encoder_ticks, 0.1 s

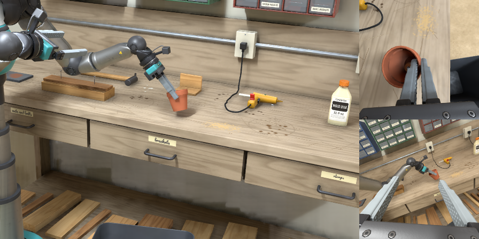R joints 30 38 -2 112 -66 77 -16, 385 -81 354, 12 98 -14, 90 -17 -40, 80. L joints 16 31 8 97 -155 76 7, 515 384 89, 64 11 -76, 18 -98 0, 6. Torso joints 352. Camera 1138 -1207 661, -33 87 -36, 93 37 5
2388,2479,2029,3325,1302,2921,1866,80,2236,2395,2134,3155,287,2914,2125,6,352

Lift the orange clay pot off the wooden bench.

2388,2479,2029,3325,1302,2921,1866,80,2262,2432,2113,3188,312,2960,2163,0,353
